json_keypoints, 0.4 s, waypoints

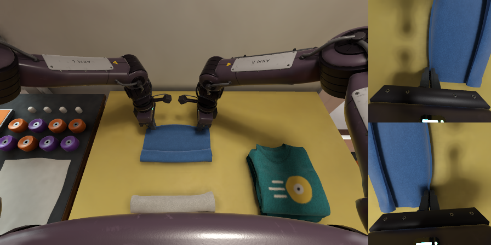R 516 -65 800, -7 10 -99, 100 0 -7, 3. L 519 128 801, -7 -11 -99, -100 0 7, 3. Base. Head 0 56. Camera 129 0 1416, 55 0 -83, 0 -100 0
{"right": {"points": [524.0, -77.2, 919.6, 504.3, -64.6, 801.3, 527.3, -64.7, 799.7]}, "left": {"points": [527.7, 140.8, 920.4, 507.7, 128.2, 802.2, 530.8, 128.1, 800.6]}, "base": [0.0, 0.0, 0.000], "head": [0.000, 0.979]}

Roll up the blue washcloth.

{"right": {"points": [485.0, -76.6, 955.0, 473.6, -64.7, 835.7, 493.6, -64.8, 835.5]}, "left": {"points": [487.9, 141.5, 955.7, 475.9, 128.7, 836.6, 495.9, 128.7, 836.3]}, "base": [-0.1, 0.0, 0.000]}
